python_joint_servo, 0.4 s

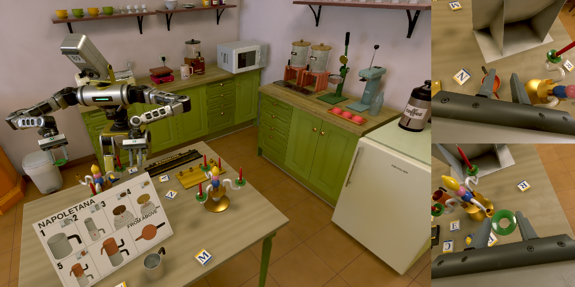R joints 74 48 -71 119 -123 65 40, 504 -96 224, 59 38 -71, 53 -85 -1, 49. L joints 86 65 -88 118 -132 68 66, 528 279 206, 69 6 -72, 9 -100 0, 30. Torso joints 419. Base. Camera 1444 684 914, -84 -2 -55, 0 100 -3
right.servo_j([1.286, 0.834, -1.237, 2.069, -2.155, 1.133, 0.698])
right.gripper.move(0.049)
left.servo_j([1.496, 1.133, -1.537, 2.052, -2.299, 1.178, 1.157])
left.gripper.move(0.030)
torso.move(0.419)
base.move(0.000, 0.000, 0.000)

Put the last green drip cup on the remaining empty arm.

right.servo_j([1.251, 0.599, -1.289, 1.910, -2.304, 1.138, 0.772])
right.gripper.move(0.039)
left.servo_j([1.422, 1.443, -1.531, 2.184, -2.333, 1.092, 1.148])
